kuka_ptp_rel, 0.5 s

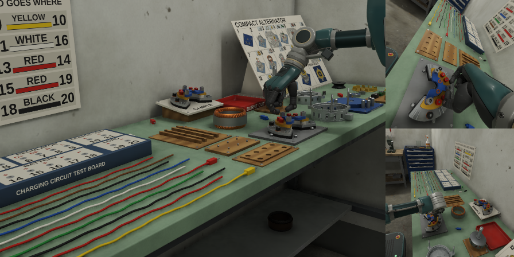R joints 39 62 -45 83 102 -69 -68, 511 -305 46, -1 0 -100, 29 96 -1, 12, tips 17 28 107, 17 66 108, 7 44 74, -10 40 66, -21 39 59. Torso joints 764. Base. Camera -178 815 368, 66 -71 -27, -74 -67 -4

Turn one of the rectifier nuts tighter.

PTP_REL {A1 -0.50, A2 -0.35, A3 -0.06, A4 -0.68, A5 -0.07, A6 0.41, A7 -0.76}
GRIP(3.7)
SET_thumb({thumb_x 0.0, thumb_y 5.1, thumb_z 0.0})
SET_index({index_x 0.6, index_y -7.6, index_z 0.1})
